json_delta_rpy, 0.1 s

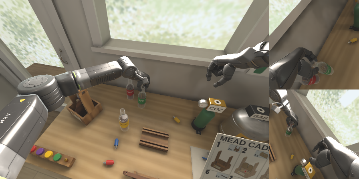R 374 -341 361, 0 0 -100, 99 17 0, 11, tips 15 29 124, 15 65 126, 6 44 74, -10 40 66, -22 39 60. L 541 -99 174, 0 0 -100, -63 78 0, 17, tips 15 -31 123, 24 -63 125, 6 -63 124, -10 -40 61, -21 -39 55. Base. Head -5 46. Camera 73 -10 656, 69 -6 -72, -9 -100 0

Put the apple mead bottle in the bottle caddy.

{"left": {"grip": 0.02}}
